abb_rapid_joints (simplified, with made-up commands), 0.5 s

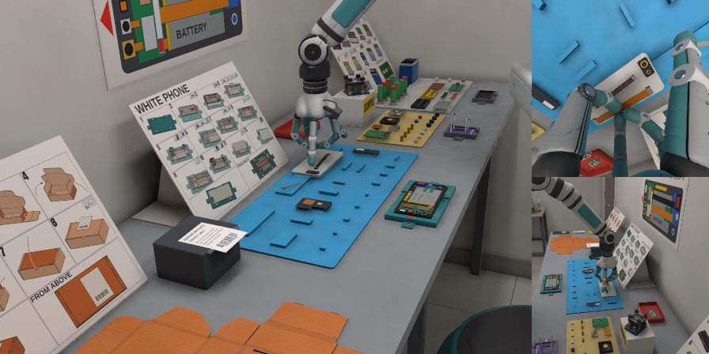R joints 2 43 94 0 42 18, 634 -18 58, 0 0 -100, 94 -34 0, 7, tips 0 -11 132, 103 -34 138, 7 9 132, -7 9 132, -103 -34 138. Torso joints 705. Base. Camera 519 1361 576, 16 -90 -39, -99 -15 -6
MoveAbsJ [1.7,43.1,94.5,-0.3,42.1,18.2], v10, fine, tool0;
g_MoveTo 7.5;
Set_thumb [0.0,-11.4,131.6];
Set_index [102.9,-33.6,137.5];
Set_middle [7.3,9.4,131.8];
Set_ring [-7.3,9.4,131.7];
Set_little [-102.9,-33.9,137.6];
Set_torso [704.9];
Set_base [0.0,0.0,0.0];

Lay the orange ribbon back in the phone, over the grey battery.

MoveAbsJ [-7.4,31.4,115.0,-0.4,33.5,27.3], v300, fine, tool0;
g_MoveTo 6.0;
Set_thumb [0.0,-11.3,131.4];
Set_index [101.1,-33.3,137.7];
Set_middle [6.8,9.0,131.8];
Set_ring [-7.1,9.0,131.7];
Set_little [-107.1,-34.6,133.5];
Set_base [0.0,0.1,0.0];
